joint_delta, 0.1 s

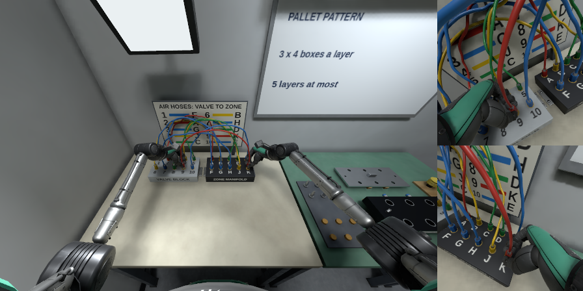R joints 34 31 -36 77 53 -51 23, 574 -148 80, -7 41 -91, 100 8 -4, 7, tips 15 34 124, 24 54 125, 6 59 125, -10 43 56, -22 42 51. L joints 23 14 -8 81 30 -64 6, 575 179 83, -2 -30 -96, -100 7 -1, 7, tips 15 -34 125, 25 -54 126, 6 -56 126, -10 -43 56, -22 -42 51. Torso joints 398. Base. Head 0 40. Camera 89 0 616, 76 0 -65, 0 -100 0

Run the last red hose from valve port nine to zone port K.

R500496498491500506495493t501510497i499495498m499494498r500500500l500500500 L500499498490499508496493t502488497i498507498m500505498r501500500l500500500 B500500500
